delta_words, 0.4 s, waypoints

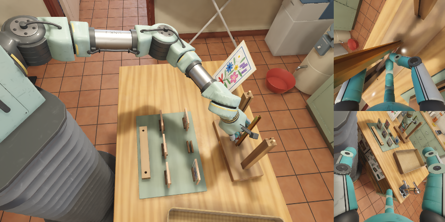R -318 429 -93, 59 55 59, 72 -2 -70, 142, tips 0 -82 147, 71 41 147, -71 41 147. L 277 698 354, 45 89 8, -29 23 -93, 9, tips 0 9 146, 16 -10 148, -8 -5 146. Base. Camera 802, 1 84 53, 100 -1 0

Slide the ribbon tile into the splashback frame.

R left 1 tipaway 0 L left 1 up 24 tipaway 0 open 20t500513500i504499498m489494501 B500500500
